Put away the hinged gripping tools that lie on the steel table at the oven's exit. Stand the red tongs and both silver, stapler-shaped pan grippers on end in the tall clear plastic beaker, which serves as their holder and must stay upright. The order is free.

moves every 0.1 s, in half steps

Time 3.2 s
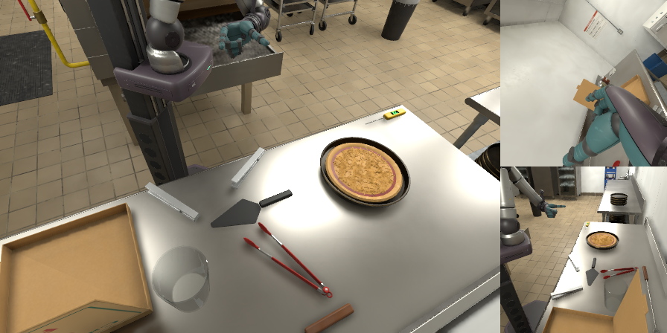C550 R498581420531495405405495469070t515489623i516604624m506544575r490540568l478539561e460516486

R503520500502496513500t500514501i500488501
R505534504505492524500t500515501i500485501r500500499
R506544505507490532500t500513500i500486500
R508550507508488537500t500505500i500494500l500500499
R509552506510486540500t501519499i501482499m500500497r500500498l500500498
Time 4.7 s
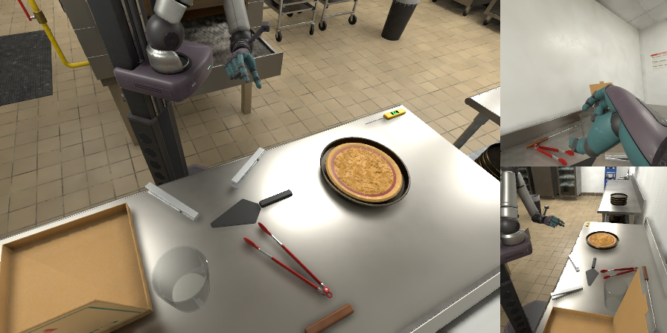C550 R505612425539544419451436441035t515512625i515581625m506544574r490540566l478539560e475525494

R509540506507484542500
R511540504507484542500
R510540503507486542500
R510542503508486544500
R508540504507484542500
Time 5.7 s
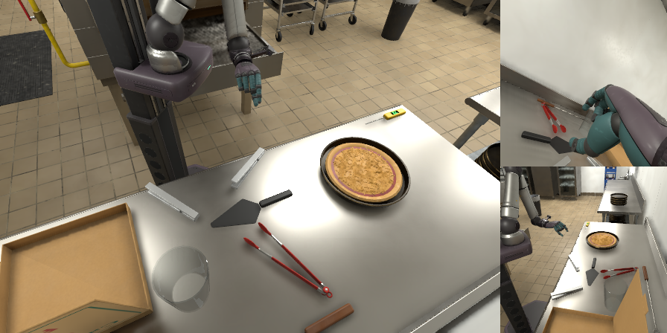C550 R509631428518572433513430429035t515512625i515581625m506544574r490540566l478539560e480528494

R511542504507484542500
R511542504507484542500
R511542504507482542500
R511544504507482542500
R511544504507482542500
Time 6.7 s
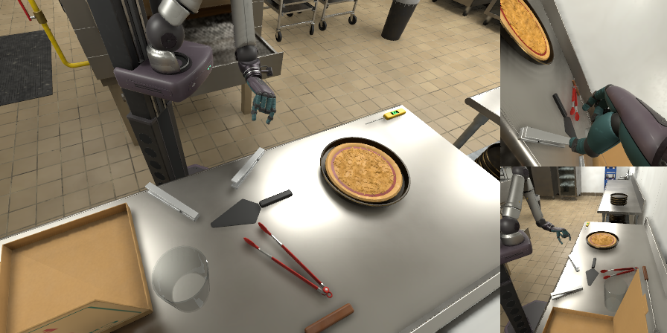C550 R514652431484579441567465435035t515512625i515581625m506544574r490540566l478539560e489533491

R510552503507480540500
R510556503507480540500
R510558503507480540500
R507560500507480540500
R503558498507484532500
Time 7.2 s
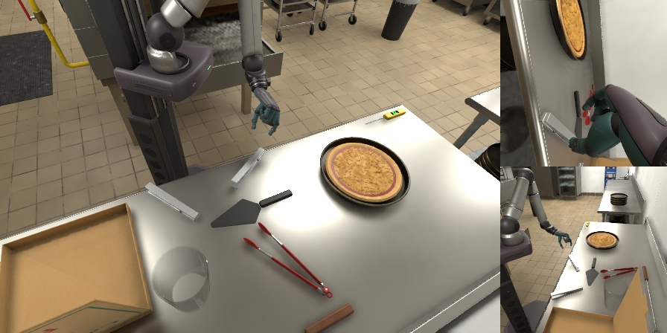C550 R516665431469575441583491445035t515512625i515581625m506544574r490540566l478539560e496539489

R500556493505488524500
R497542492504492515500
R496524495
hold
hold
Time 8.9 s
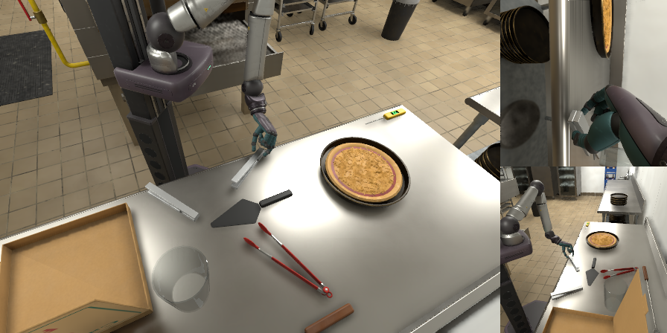C550 R514685423466573441587500450018t515524624i516570625m506544574r490540566l478539560e511559486

Rt500503500i499496500
Rt500504500i499496500
Ri500496500
Rt500504500i500495500
Rt500502499
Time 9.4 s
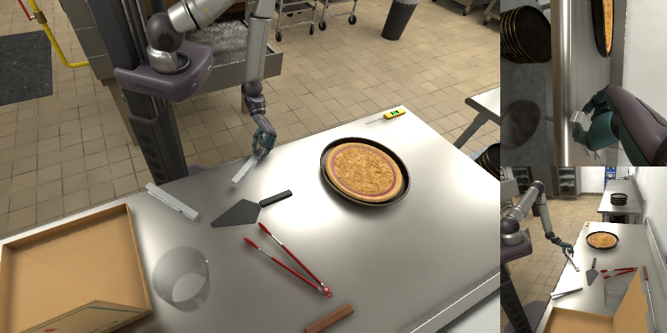C550 R514686423466573441587500450012t515528624i515565626m506544574r490540566l478539560e512560486

Rt501507498i501492498m500500498r500500498l500500498
Rt501512497i502488496m500500497r500500497l501500497
Rt501513497i502488496m500500497
R496500498t501515496i502487496m500500497r500500497l501501497
R495500496m500500497r500500497
Rt502512497i502490497m500500497l500500498
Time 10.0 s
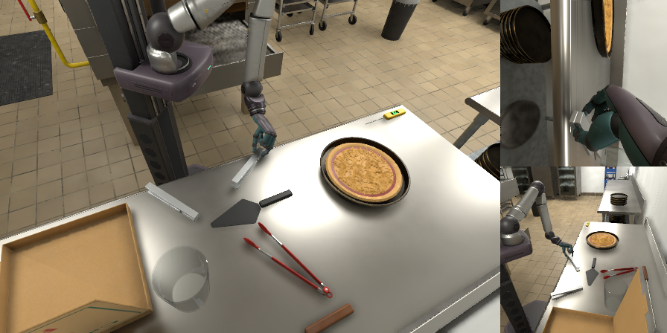C550 R514686423466573441587500450010t515529624i515564625m506544570r490540562l479540555e512560485

Rt502507499i501494499m500500497r500500497l500500498
Rm500500497l500500498
Rm500500497r500501498l500501498
Rt501509498i501491498m500500497
Rt501511497i501489497r500501498l500501499e499506518
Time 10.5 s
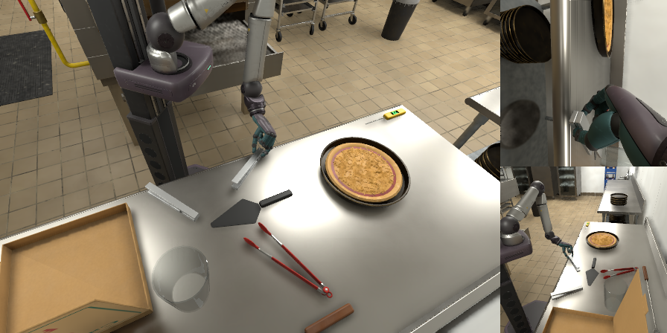C550 R514685423466573441587500450011t515529624i515565626m506544566r490540559l479541553e512560485

R497500500t502512497i502488496m500501498r500501498l500501499e496512544
Rt503514496i502486496l500501499e491520564
Rt503515495i502485495r499501499e489524574
Rt503515496m500500499r499501499l500500499e487528575
R500492500498500501500
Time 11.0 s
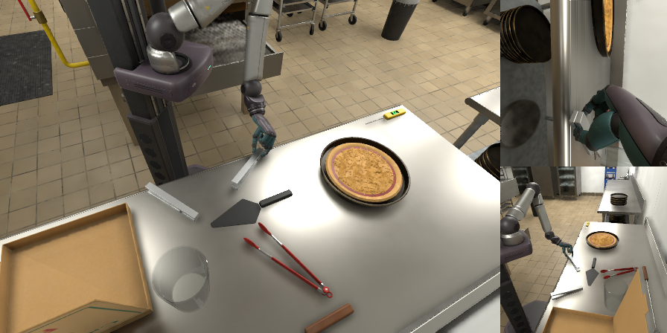C550 R513685423466573441587500450010t515530624i515564625m506545563r490542556l478542551e510564498

R500480500494500502500t503514496r500501499e483502543
R498460497491500504500e477480530
R496438491488500507500t501511497i501489497e468464527
R487414480484502509500i502489497
R482400466482502509500t501513496i502488496
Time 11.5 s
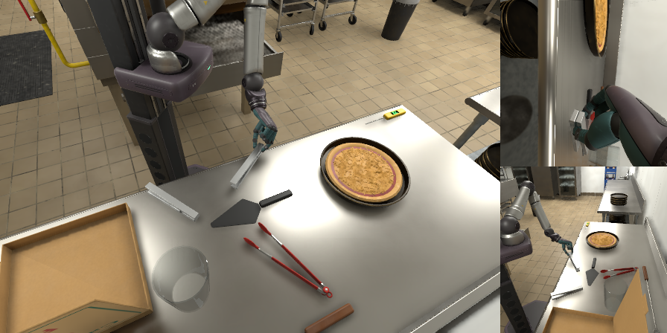C550 R513678422464569437587500450008t516530624i515563625m506545563r490543556l478542551e504559505

R471392452480502510500i502487496
R466394438481502512500
R456402426483502511500
R450412415484502509500
R447428410488502507500
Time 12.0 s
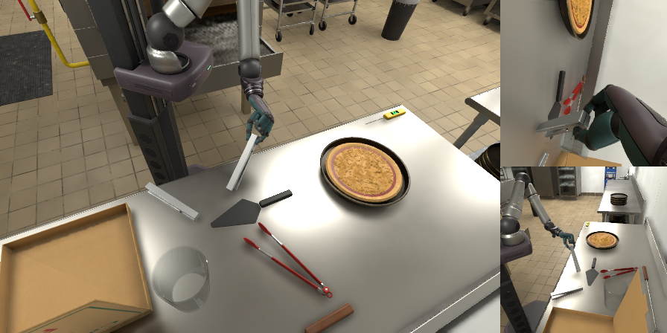C550 R506653408458556429586500449008t516531624i515562625m506545563r490543556l478542551e497545501

R447444410489504506500e507486462
R452462421e513494460
R458472431496504501500
R468468449502504499500
R475456461506504495500
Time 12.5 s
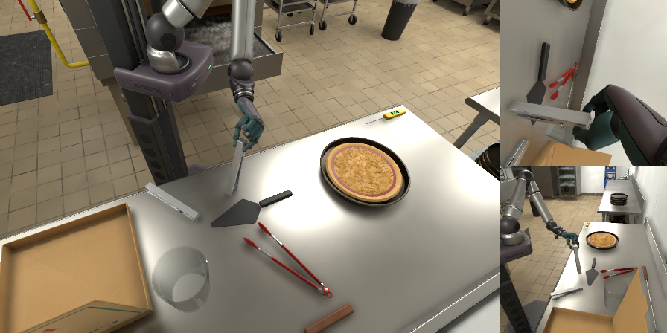C550 R496644391454552428585500447008t517531624i515563625m506545563r490543556l478542551e498541491

R479436466511502492500
R479418459513502490500
R475404444516504491500
R472396433516504491500
R467392427513504490500
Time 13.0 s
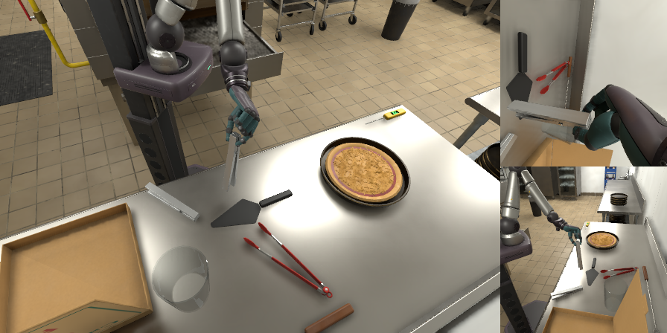C550 R492627382456562435583500444008t517531624i515563625m506545563r490543556l478542551e479524483

R467390424511502492500
R465396418508502494500
R465404411505502496500t499513496
R459418400502504499500
R456432393
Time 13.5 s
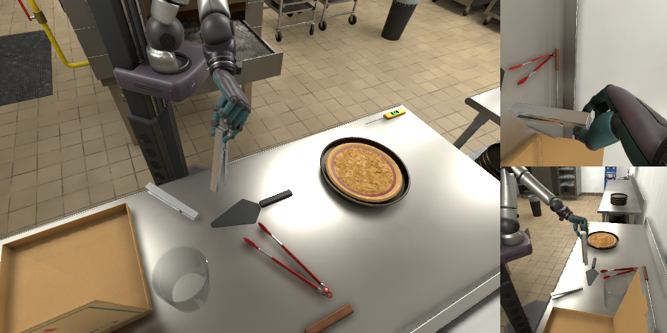C550 R485606363458568439582500443008t516531624i515563625m506545563r490543556l478542551e467517479

R455446388
R455458388499502498500
R456468390499502498500
R457476394
R457482394500502500500
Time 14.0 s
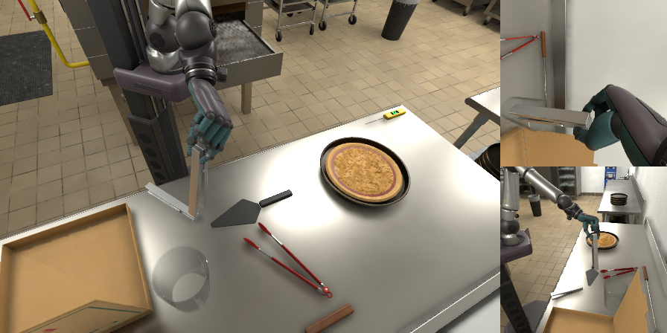C550 R476597339457568440581500441008t516531624i515563625m506545563r490543556l478542551e462516460

R455488388e485514404
R453492385e487520400
R454498387
R458500399
R465500418
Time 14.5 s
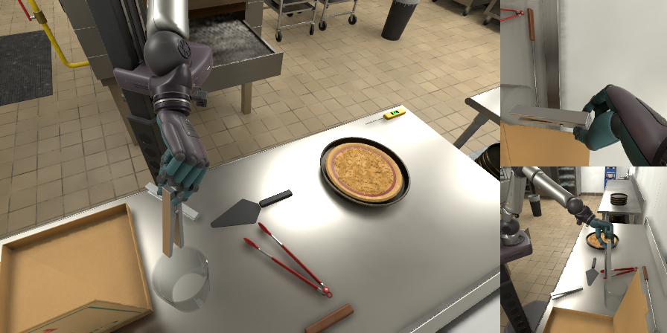C550 R467596314456568441581501441008t516531624i515563625m506545563r490543556l478542551e460520439

R474500439
R483498461
R489498478
R493498490
hold
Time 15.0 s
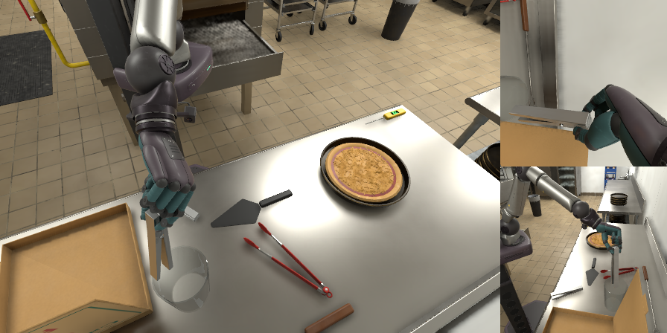C550 R463597305456568441581500441008t516531624i515563625m506545563r490543556l478542551e458523431

R497496502
hold
hold
hold
hold
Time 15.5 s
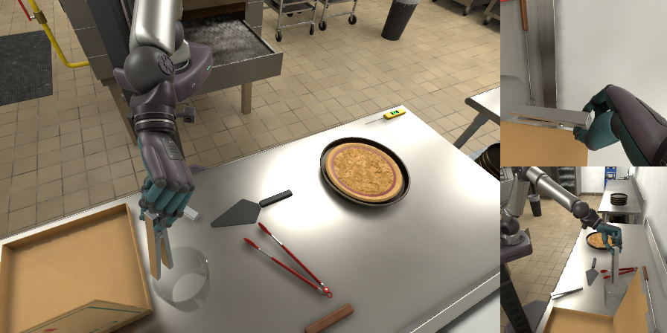C550 R463596305456568441581500441008t516531624i515563625m506545563r490543556l478542551e458523431

R499496506
R500496507
hold
hold
hold
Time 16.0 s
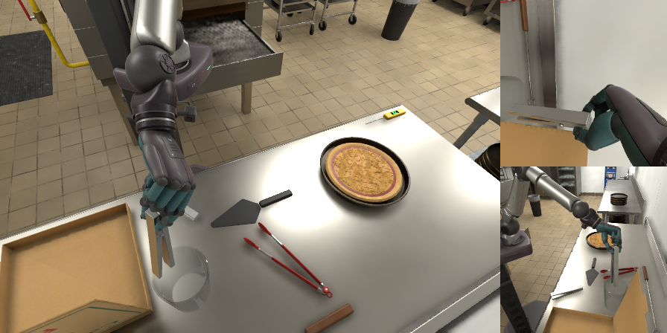C550 R463596305456568441581500441008t516531624i515563625m506545563r490543556l478542551e458523431

R496500505502500496500
R496502505507500492500
R496504505510502487500
R496506505513502485500
R496508505512500486500
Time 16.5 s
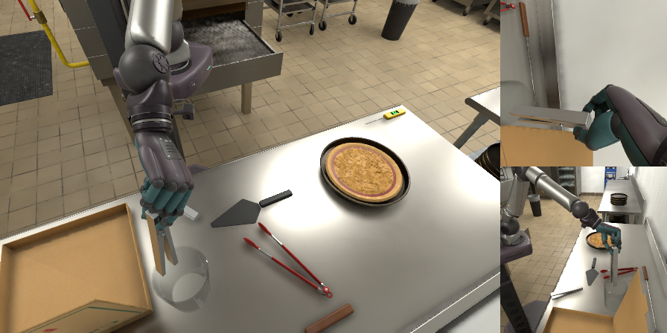C550 R463597306460573445580498440008t516531624i515563625m506545563r490543556l478542551e457523430

R496508505512500489500
R496504505507500492500
R498500504
hold
hold
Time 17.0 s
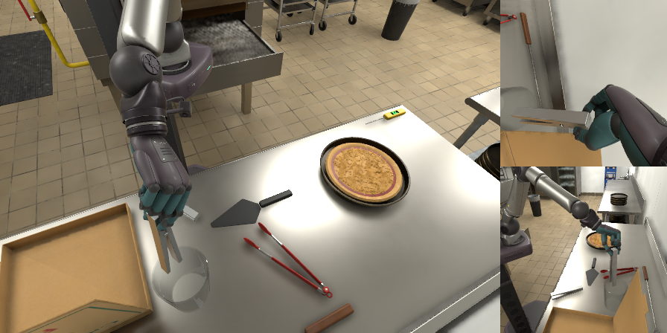C550 R463599306465578449580497440008t515531624i515563625m506545563r490543556l478542551e456524429

R493508500502500496500
R489522498505500494500
R489548498
R494570499e483516468
R498592501e471520459
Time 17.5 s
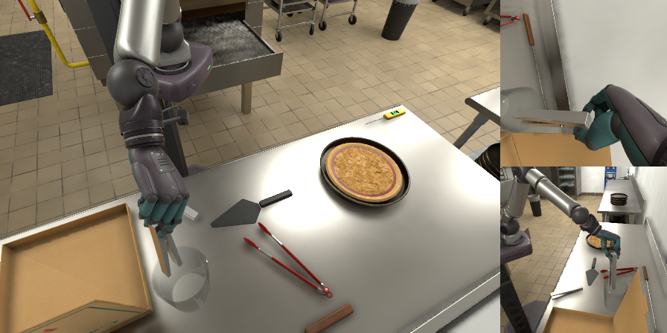C550 R462606306467580451580496440008t515531624i515563625m506545563r490543556l478542551e454525425

R500604503e454524450
R498598504
R496586505
R496574505
R496572505
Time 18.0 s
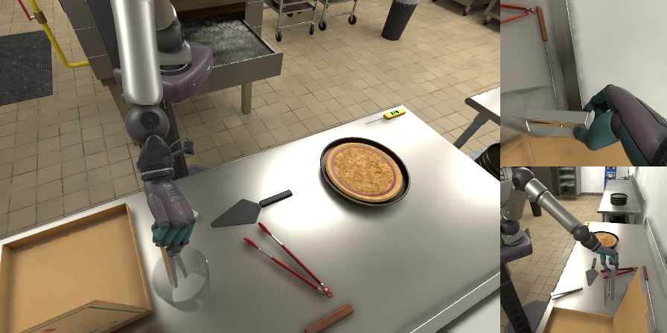C550 R462627306466580451580497440008t515531624i515563625m506545563r490543556l478542551e439531414

R498572504e375560442
R501562502e402560451
R504548502e435550464
R504532502e459536476
R502524503e475526484
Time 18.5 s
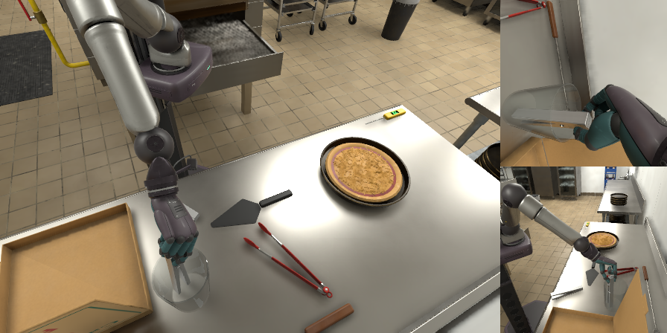C550 R462641306467580451580496440008t515531624i515563625m506545563r490543556l478542551e419542404

R500514503e484518489
hold
hold
hold
R500498503t500509498i501490497
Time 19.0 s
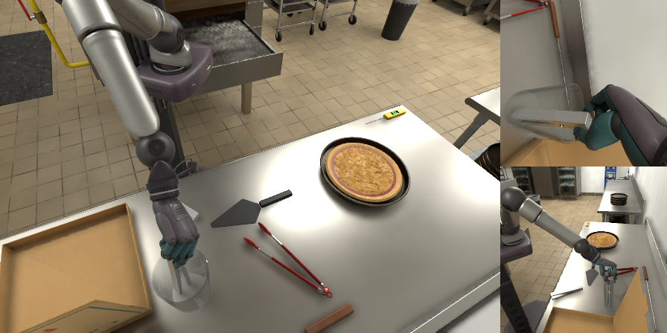C550 R462643306467580451580496440008t515531624i515563625m506545563r490543556l478542551e417544403

Rt500503499i500497499
Rt500499500i500501500
R500498503t500497500i500504500
Rt500495500i500505500m500500501
Rt500491500i500509500m500500502r500499502l500499501
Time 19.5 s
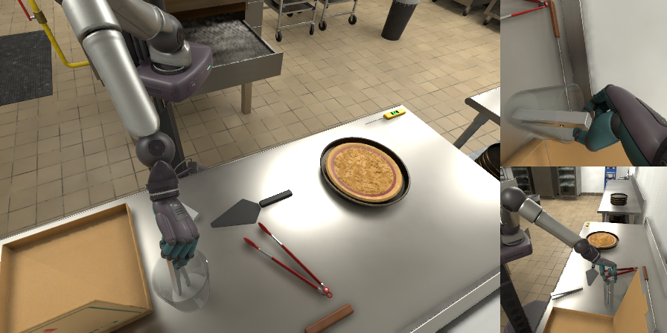C550 R462643306467580451580496440013t515528624i515567625m506545563r490543556l478542551e417544403

Rt500493500i500507500m500499506r500498506l501498505
Ri500504500m500500506r500499504l501498504
Rm500500506r500499507l501499506
Rm500500506
Rm500499505r500499505l500500504
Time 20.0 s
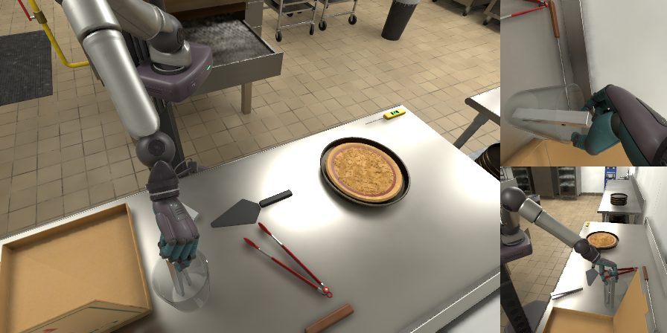C550 R462643306467580451580496440023t515521624i515573625m506544571r490540564l479539557e417544403

Rr500500502
hold
hold
hold
hold
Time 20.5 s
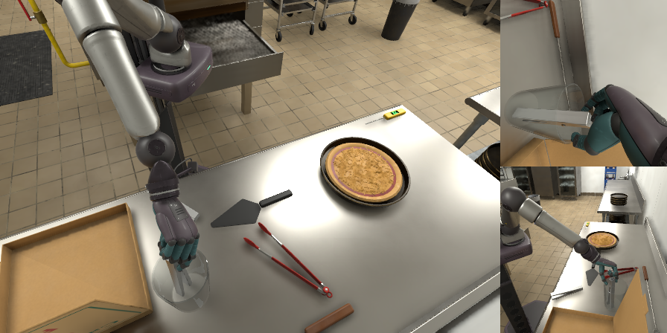C550 R462643306467580451580496440023t515521624i515573625m506543574r490540566l478539559e417544403

R501486504t500492500i500508500
R503470508
R507452512500502500500
R509438518500504500500
R512428529501518502500e580434555
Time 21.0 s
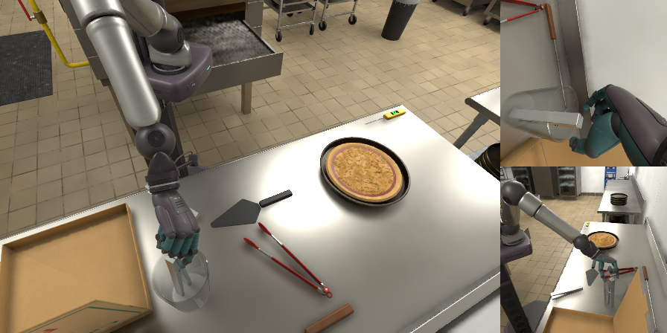C550 R463636307466580451579496439034t515513624i515581625m506544574r490540566l478539559e423538407

R517424539500532503500e586434563
R522440556501542504500
R522466569501546504500
R519496571501548504500
R515516569501548504500
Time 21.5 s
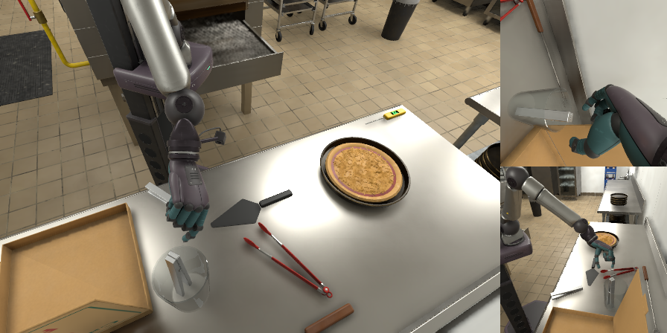C550 R466626319452580463559498419035t515513624i515581625m506544574r490540566l478539559e437527418

R516532563501548504500
R515540559501546504500
R514546552502546506500
R514548548502546506500
R511550544501548504500
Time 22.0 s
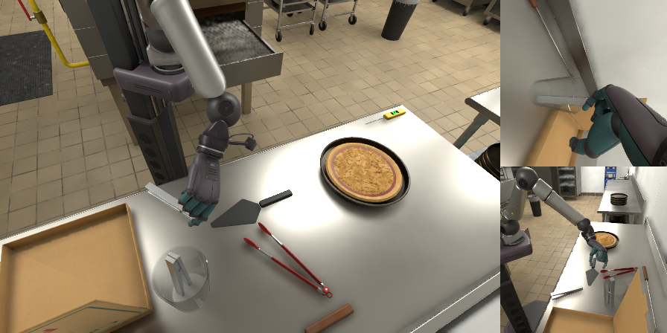C550 R469633331441578481530500405035t515513624i515581625m506544574r490540566l478540559e448531415

R510554543499548506500
R507556540499546506500
R506558538501546504500
R505560536501546504500
R504562535501546504500
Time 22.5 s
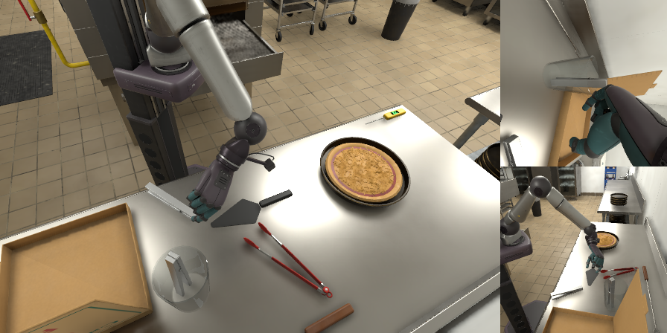C550 R471647341435576506492501400035t515513624i515581625m506544574r490540566l478540559e459541407

R501566534501546504500
R497570532501546504500
R490574530501546504500
R488576527501542504500
R484572522501534504500
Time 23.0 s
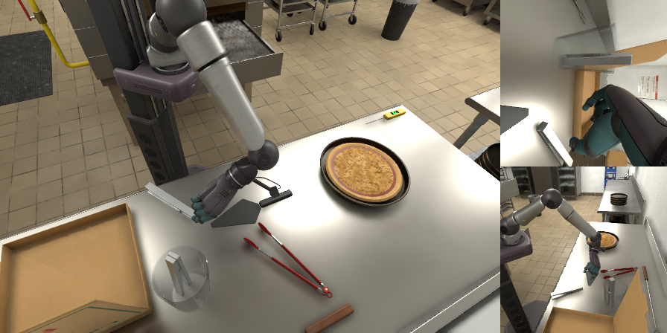C550 R470662348439574528458500409035t515513624i515581625m506544574r490540566l478539559e466556399

R483564518501524502500
R487542510500514500500
R492520506
hold
hold
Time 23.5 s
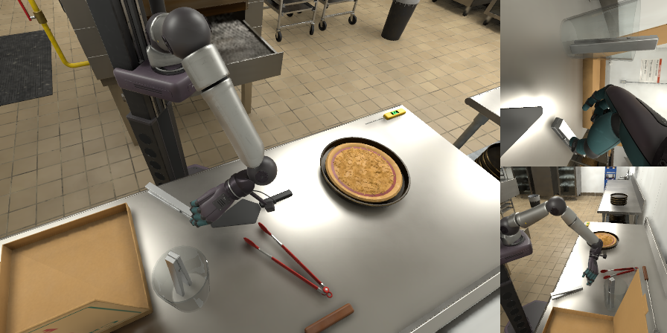C550 R469671351442573535448500415035t515513624i515581625m506544574r490540566l478540559e468564396

hold
R487514510t500506500i500495500
R475532517
R465546524500498500500i500495500
R464550525t500504500i500495500
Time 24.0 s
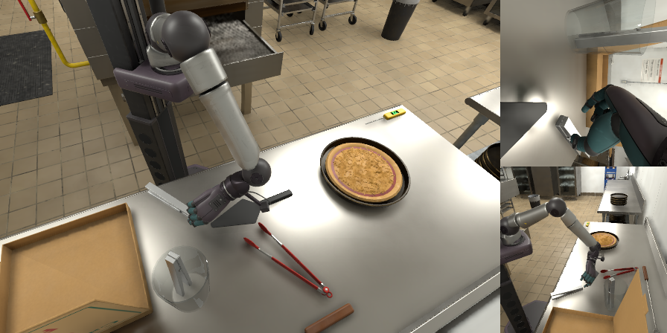C550 R464677353441573535449500414027t515518624i515576625m506544574r490540566l478539559e467565395

R468548524i500495500
R473544521t500503500i500496500
R479534516t500503500i500496500
R486526511t500503500i500496500
R492514506t500503500i500496500
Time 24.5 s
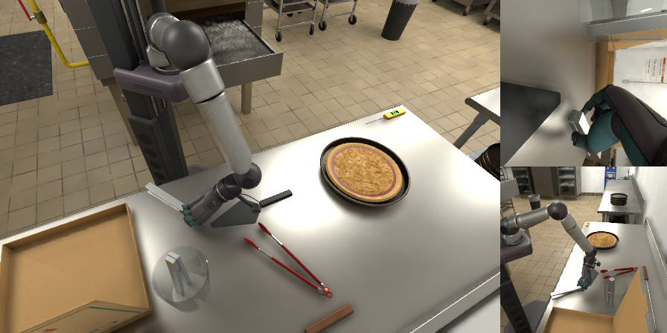C550 R460685357441573535449500414019t515522624i515569625m506544574r490540566l478540559e467569393

R495506504t500503500i500496500
Rt500503500i500496500
Rt500504500i500495500
Rt500498500i500495500
Ri500495500
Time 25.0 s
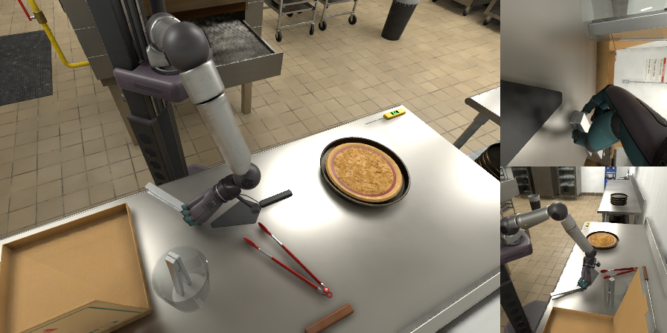C550 R459686357441573535449500414014t515524624i515564626m506544574r490540566l478539559e467570393

Rt500505499i500496499
R500496503500500503500t500512498i501491497m500500497r500500497l501500498
R501486504501500504500t501517496i502488495
R499474506503498508500i502487495m500500497r500500497l501501497
R497452510507496512500i502486495m500500497r500500497
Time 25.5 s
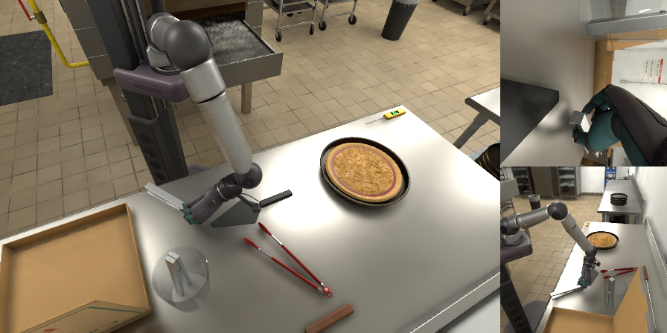C550 R459683357439571535449500414011t515527624i515562625m506544571r490540563l479540557e468569393

R494432515511494517500m500500497l501500498
R485412524513494523500t501514497m500500497r500500497l500500498
R473398533514492525500m500500497l500500498
R457392545513488528500i502488496m500500497r500501497l500500498
R443394554512484526500
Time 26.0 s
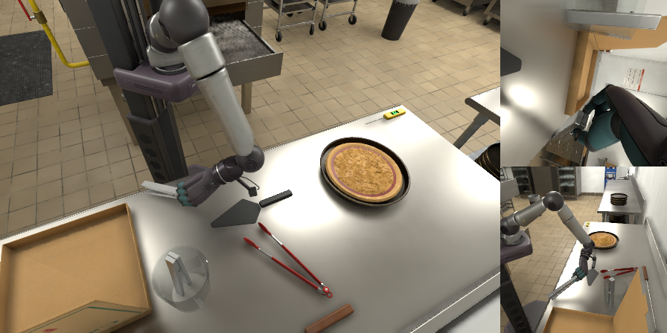C550 R454663363425556536456499410009t515528624i516560624m507544566r490541559l479540554e467558399

R429404562510482523500m500500497r500501498l500501498
R419416562509480518500
R413432561507478515500
R412448557504474512500m500501498r499501499l500501499
R421464548502472509500
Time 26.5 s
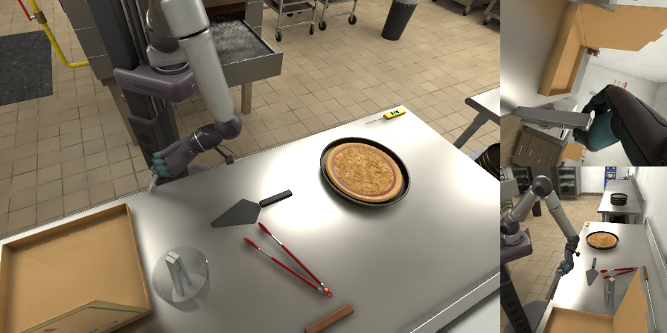C550 R435647375414544525472499404009t516528624i516560624m507545563r490542557l478542552e461540409

R433472538501470504500
R452466526499472496500r500501499l500500499
R465450517499474488500
R483426501498474481500
R495406486499474476500
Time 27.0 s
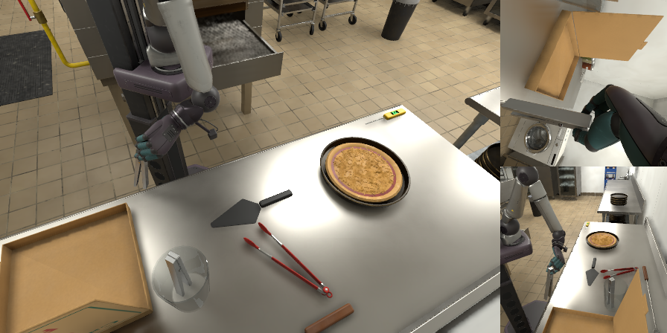C550 R427636378414550506493500400009t516528624i516560624m507545563r490543556l478542551e453527422

R510390467498474474500
R518382454499474476500
R523380445500474477500
R527380439501474479500
R532382436501476484500
